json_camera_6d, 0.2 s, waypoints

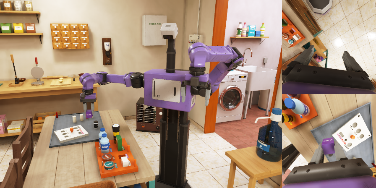R -337 116 1393, 0 96 27, -100 1 -6, 35. L 243 30 961, 0 96 29, 90 12 -42, 94. Base. Camera 1534, 0 -96 -29
{"right": {"position": [-0.337, 0.116, 1.393], "rotation": [0.064, 0.274, -0.960, -0.998, 0.013, -0.062], "gripper": 0.035}, "left": {"position": [0.243, 0.030, 0.961], "rotation": [0.440, -0.257, 0.860, 0.898, 0.122, -0.422], "gripper": 0.094}, "base": [0.000, 0.000, 0.000]}

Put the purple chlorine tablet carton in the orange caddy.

{"right": {"position": [-0.257, 0.141, 1.306], "rotation": [0.141, 0.249, -0.958, -0.990, 0.015, -0.142], "gripper": 0.033}, "left": {"position": [0.243, 0.030, 0.960], "rotation": [0.440, -0.258, 0.860, 0.898, 0.123, -0.422], "gripper": 0.094}, "base": [0.000, 0.000, 0.001]}
